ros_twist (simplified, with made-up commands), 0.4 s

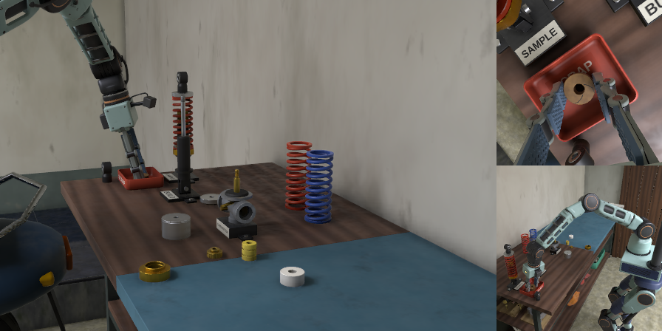R 529 422 30, 25 -8 -97, -33 -94 -1, 39. Base. Camera 173 -1177 441, 37 90 -24, 93 -37 1

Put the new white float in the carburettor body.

twist: {linear: {x: 0.000, y: 0.000, z: -0.002}, angular: {x: -0.01, y: 0.00, z: 0.00}}
gripper: {position: 0.051}
cmd_vel: {linear: {x: 0.000, y: 0.000}, angular: {z: 0.000}}
